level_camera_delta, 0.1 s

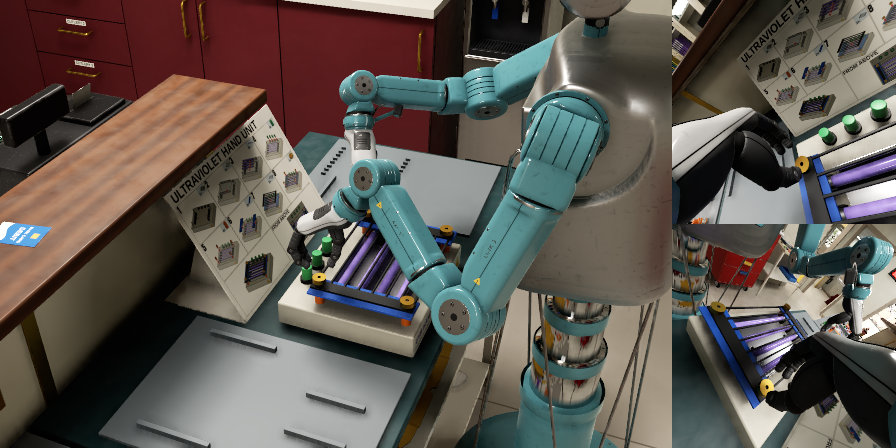R 47 916 1464, 0 100 0, -2 0 -100, 30, tips 15 24 124, 23 69 125, 7 69 125. L -50 914 1232, 0 100 0, 99 0 -13, 30, tips 15 -25 124, 23 -69 125, 6 -70 125. Base. Camera 1070, -1 56 83, 100 2 0

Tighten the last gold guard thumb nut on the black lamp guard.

R500501500500500500499t500500500i500500500m500500500 L500502500500500500501t500500500i500500500m500500500
